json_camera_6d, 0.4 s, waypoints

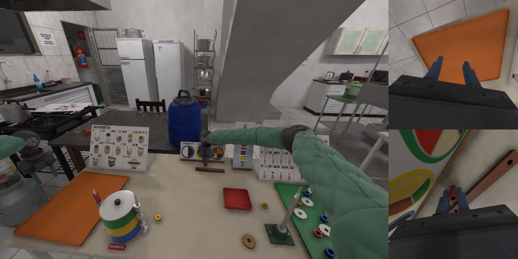R 79 234 1043, 0 89 45, 71 32 -63, 18. L -709 233 706, 0 89 45, 59 -37 72, 48. Base. Camera 714, 0 -89 -46
{"right": {"position": [0.079, 0.234, 1.043], "rotation": [0.705, -0.320, 0.633, 0.709, 0.322, -0.627], "gripper": 0.018}, "left": {"position": [-0.709, 0.233, 0.706], "rotation": [-0.811, -0.266, 0.521, 0.585, -0.366, 0.724], "gripper": 0.048}, "base": [0.000, 0.000, 0.000]}

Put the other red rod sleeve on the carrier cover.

{"right": {"position": [0.014, 0.201, 0.922], "rotation": [0.531, -0.385, 0.755, 0.847, 0.242, -0.473], "gripper": 0.000}, "left": {"position": [-0.709, 0.233, 0.706], "rotation": [-0.811, -0.266, 0.521, 0.585, -0.366, 0.724], "gripper": 0.048}, "base": [0.000, 0.000, 0.000]}
